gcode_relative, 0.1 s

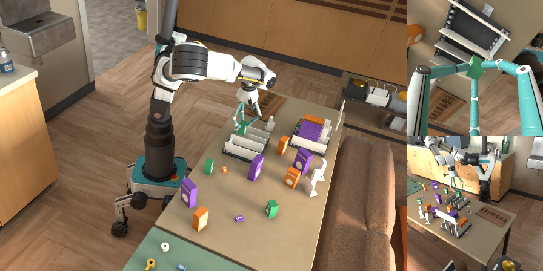R 394 -191 926, 6 18 -98, -94 35 1, 28, tips 0 -17 197, 19 9 199, -20 10 199. Base. Camera 236 -1366 1781, 0 78 -63, 99 7 8

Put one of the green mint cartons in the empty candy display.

G91 G1 X-1.2 Y0.6 Z-2.3 A0.0 B0.0 C0.0 S13.4
